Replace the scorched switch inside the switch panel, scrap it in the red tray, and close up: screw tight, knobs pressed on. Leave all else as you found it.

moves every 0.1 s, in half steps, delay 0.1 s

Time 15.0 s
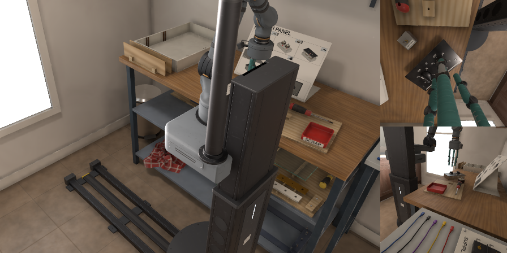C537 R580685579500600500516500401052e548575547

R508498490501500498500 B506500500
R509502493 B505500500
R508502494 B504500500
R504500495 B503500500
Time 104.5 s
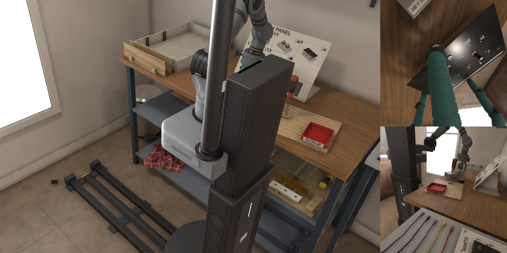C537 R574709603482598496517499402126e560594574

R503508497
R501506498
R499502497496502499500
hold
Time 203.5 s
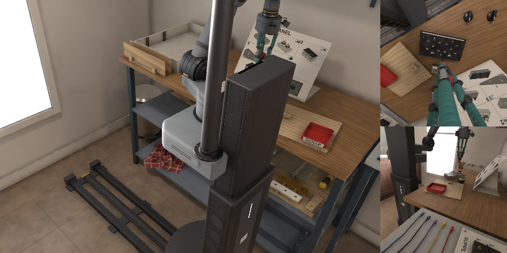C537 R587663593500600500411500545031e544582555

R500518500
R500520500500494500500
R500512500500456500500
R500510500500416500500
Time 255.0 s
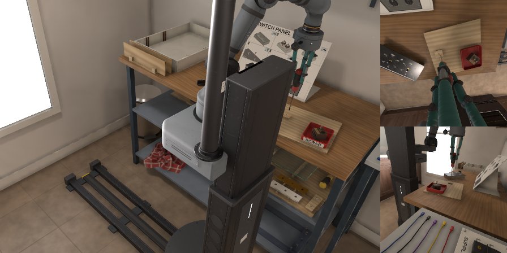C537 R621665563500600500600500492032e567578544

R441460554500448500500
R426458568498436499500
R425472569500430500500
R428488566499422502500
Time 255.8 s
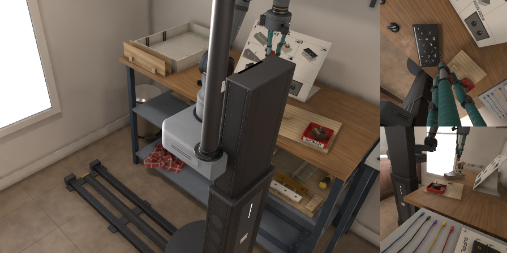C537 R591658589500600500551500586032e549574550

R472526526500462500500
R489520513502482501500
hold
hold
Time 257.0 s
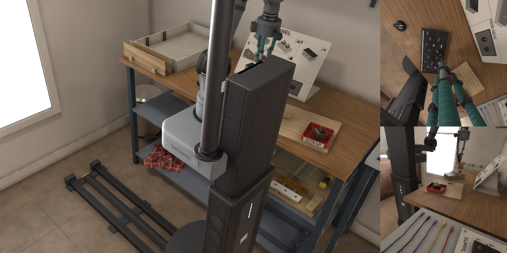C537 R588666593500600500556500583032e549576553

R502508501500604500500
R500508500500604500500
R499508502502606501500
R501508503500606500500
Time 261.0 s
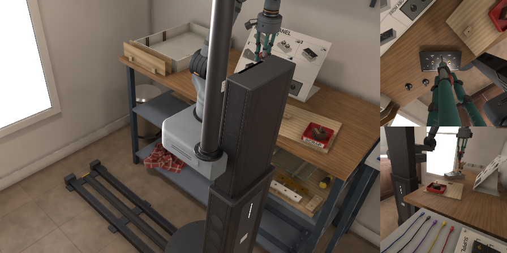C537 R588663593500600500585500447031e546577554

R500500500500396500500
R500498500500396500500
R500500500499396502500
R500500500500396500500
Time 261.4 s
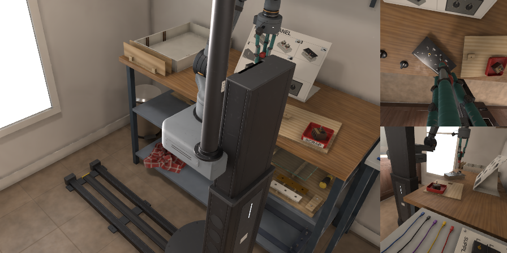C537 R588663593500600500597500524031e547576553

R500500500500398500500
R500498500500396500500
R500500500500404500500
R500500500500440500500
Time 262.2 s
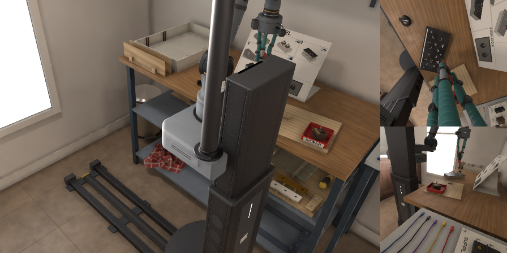C537 R588663593500600500535500594031e549575552

hold
R499506497
R498514495
R499520496
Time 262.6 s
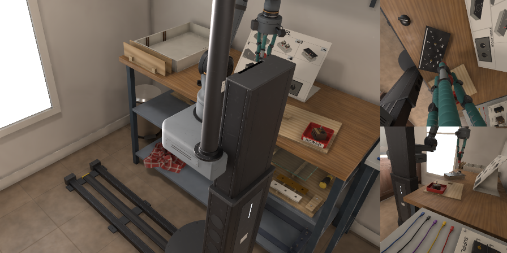C537 R588664592500600500535500594031e549575551

R500520500500506500500
R500512500500544500500
R499512502499584502500
R499512502499602502500
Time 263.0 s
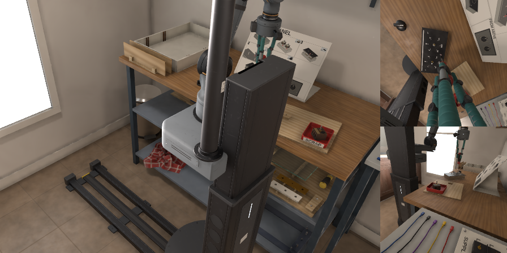C537 R588666592500600500556500583031e549575552

R499512502500604500500
R500512500500604500500
R502512501500604500500
R502512501500606500500
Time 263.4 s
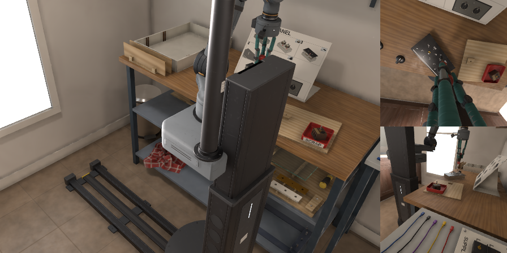C537 R587666592500600500598500519031e548576553

R502512501500606500500
R502512501500606500500
R502512501500606500500
R502512501498604499500
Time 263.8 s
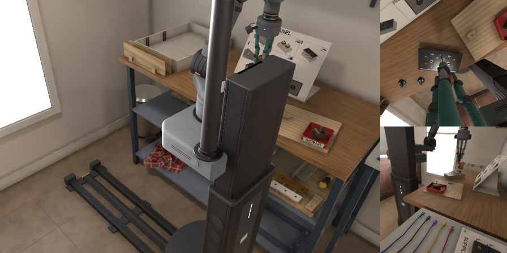C537 R587666592499600500582501442031e547577554

R502512501498604499500
R503512499499606497500
R503512499499606497500
R504512499498604499500
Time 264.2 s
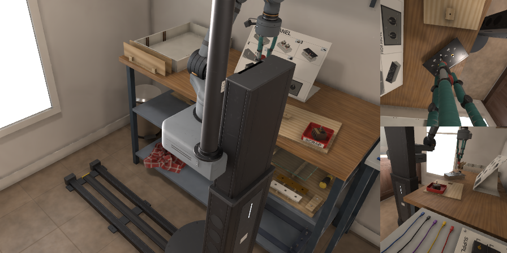C537 R587666592499600501515501401031e546578554

R504512499496604499500
R503512499496606499500
R501512496496606499500e492512504
R501512496496606499500e494516506
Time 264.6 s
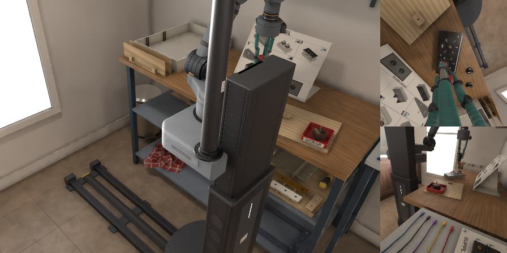C537 R587666592499600501433501426031e545580554

R501512498496606499500
R501512498496606501500
R503512499496606501500
R501512496497604501500
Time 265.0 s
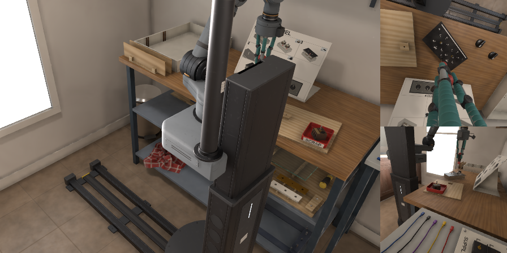C537 R588666593500600501401500488031e544581555

R501510498497596501500
R501496498496562501500
R500480500496514501500
R499480502498460499500
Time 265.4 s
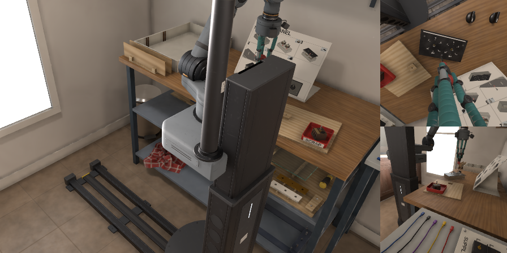C537 R588665592500600500409500542031e544582555

R498492499500418500500
R501498498500400500500
R502500501500396500500
R502500501500396500500
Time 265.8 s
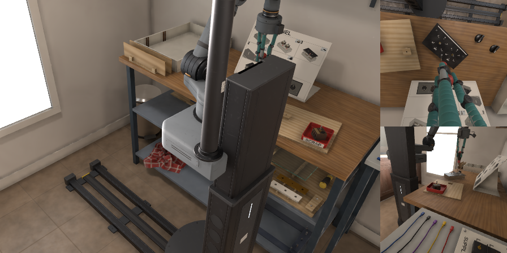C537 R588663592500600499402500481031e544580555

R498500499500396500500
R498498499500396500500
R500500500500398500500
R502500501499398502500
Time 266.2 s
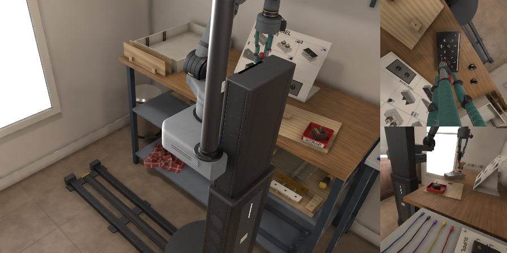C537 R588663592501600500445500417031e544579554

R502500501499396502500
R500500500500396500500
R498500499500396500500
R498498499500396500500
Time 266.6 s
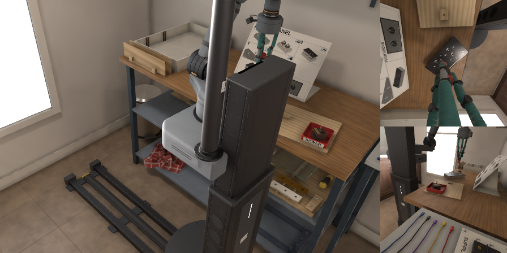C537 R588663592500600500531500405031e545578554

R500500500500396500500
R502500501500396500500
R500500500500396500500
R500500500500396500500
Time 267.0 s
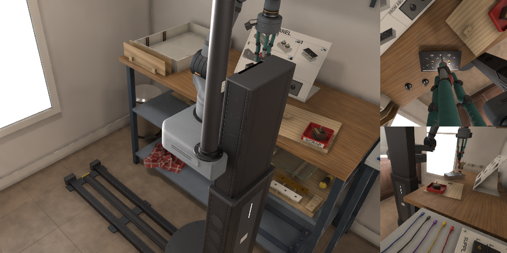C537 R588663592500600500585500447031e546577553

R500500500500398500500
R500500500500398500500
R500500500500396500500
R500498500498396499500
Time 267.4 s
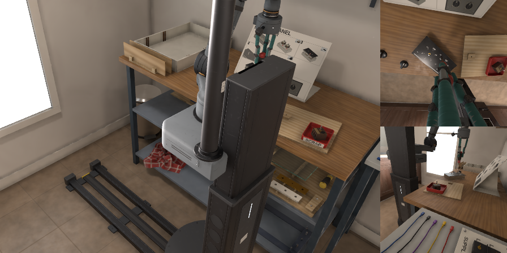C537 R588663592500600500597500524031e547576552

R500498500498396499500
R500500500500396500500
R500500500500404500500
R500500500500440500500
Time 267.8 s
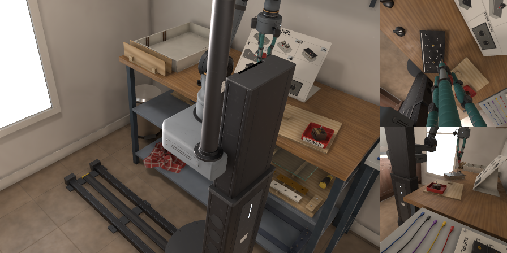C537 R588663592500600500551500586031e549575551

R500500500
R500500500500498500500
R500500500500500500500
hold
hold
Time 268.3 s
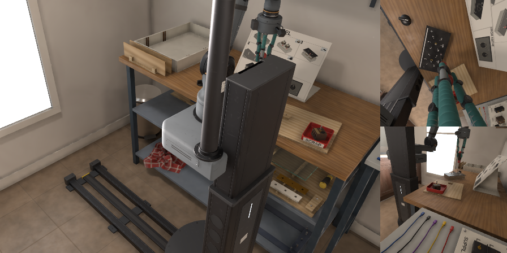C537 R588663592500600500535500594031e549575551

R497506501
R495514502
R495520502
R497522501500506500500
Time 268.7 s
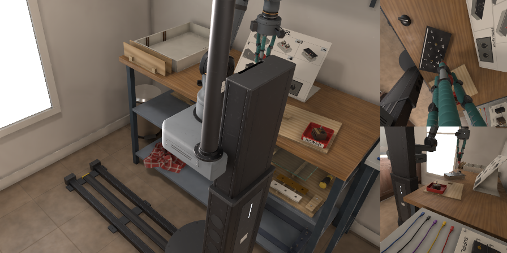C537 R587665593500600500535500594031e549575551

R500512500500544500500
R500508500502584501500
R500508500499602502500
R499508502499604502500
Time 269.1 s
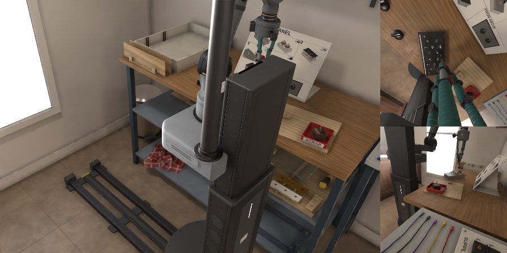C537 R587666593500600500571499571031e548575552

R500508500499604502500
R498508499499604502500
R498508499499606502500
R498508499499606502500
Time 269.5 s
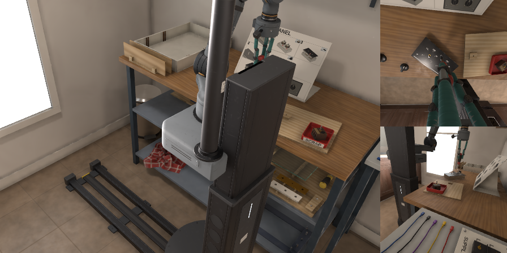C537 R587666593501600500600499499031e547576553

R498508499499604502500
R498508499499604502500
R498508499499606502500
R498508499501606503500
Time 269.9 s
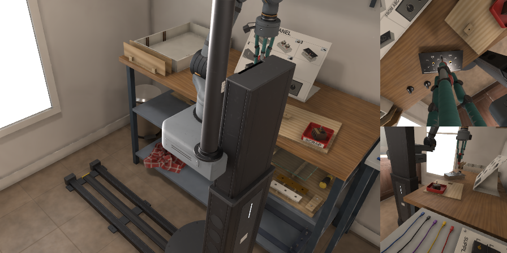C537 R587667593501600500561499421031e546577554

R498508499501606503500
R498508499499606502500
R497508501499604502500
R498508499501604503500
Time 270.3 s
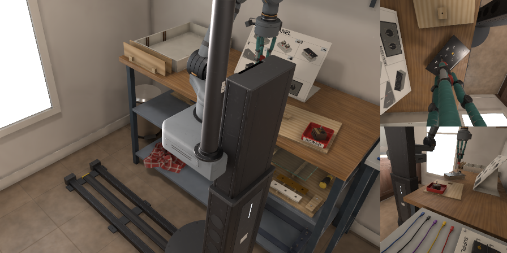C537 R587667593501600500486500401031e545578555

R498508499501606503500
R497508501501606503500
R497508501499606502500
R497508501501604503500
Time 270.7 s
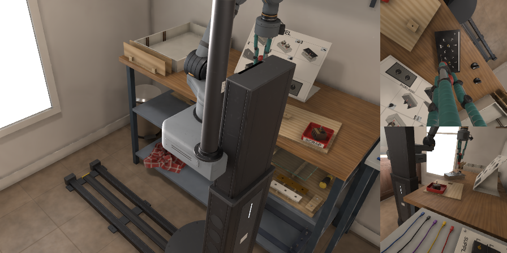C537 R587667593501600500425500434031e544579555

R497508501501604503500
R497508501501606503500
R499508502501606503500
R499504502499598502500
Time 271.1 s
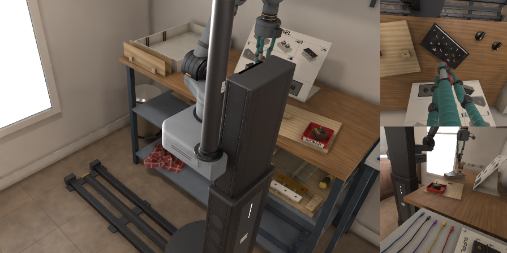C537 R587667592501600500400501507031e544580555

R499490502499560502500
R497476501500514500500
R500478500500460500500
R501490498500418500500
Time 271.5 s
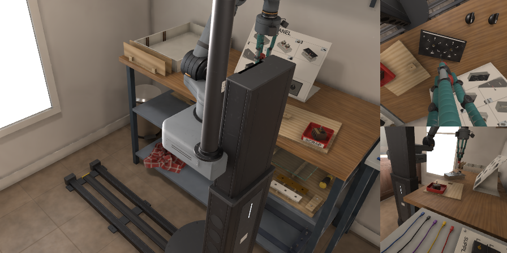C537 R587663593500600500407500536031e543581555

R502500501500400500500
R499500502500396500500
R498498499500396500500
R500500500500398500500
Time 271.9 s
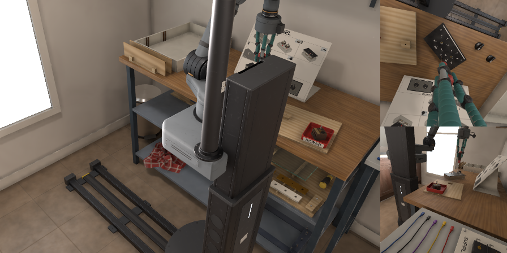C537 R587663593500600500407500462031e544579555

R500500500500396500500
R502500501500396500500
R500500500500396500500
R500500500499398502500
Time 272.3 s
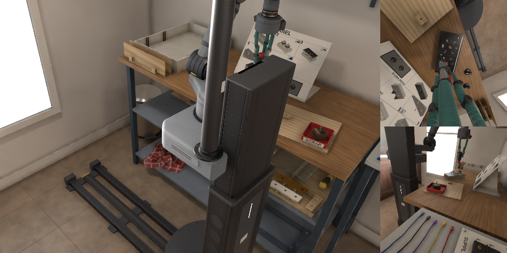C537 R587663593500600500463500407031e545578554

R500500500500398500500
R500500500500396500500
R498498499500396500500
R500498500500396500500
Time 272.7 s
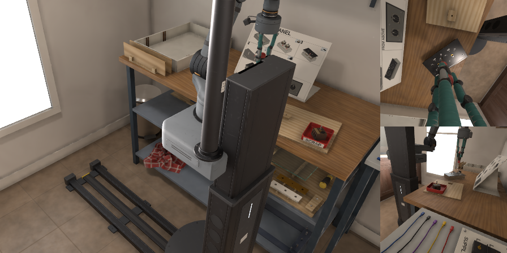C537 R587663593500600500540500408031e545577553

R500500500500396500500e502500501
R500500500500396500500
R498500499498396499500
R501500498498396499500
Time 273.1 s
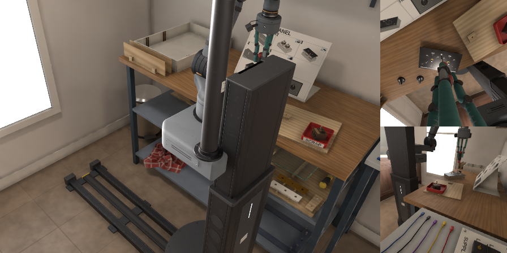C537 R587663593500600500597500475031e546576553

R502500501500396500500
R500500500500396500500
R500498500500396500500
R500500500500396500500
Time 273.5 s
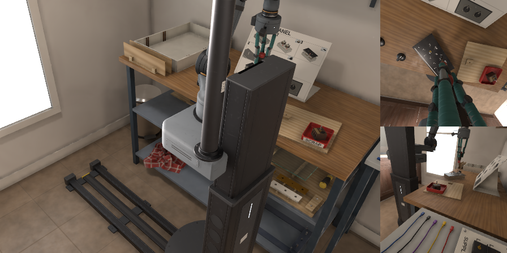C537 R587663593500600500590500543031e547575552

R500500500500396500500
R500500500500404500500
R500500500500442500500
R500498500500480500500
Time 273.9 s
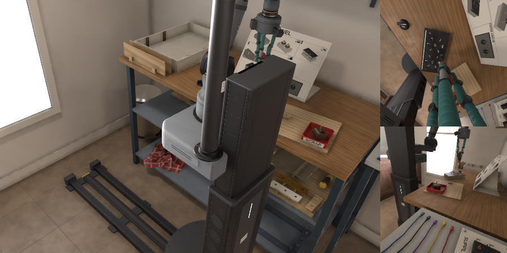C537 R587663593500600500539500592031e549575551

hold
R500500500
hold
R500508500
R501514498
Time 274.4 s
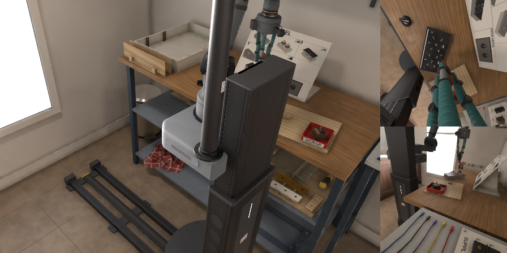C537 R587663593500600500535500594031e549575551

R501520498
R500520500500506500500
R500512500500544500500
R500508500500584500500
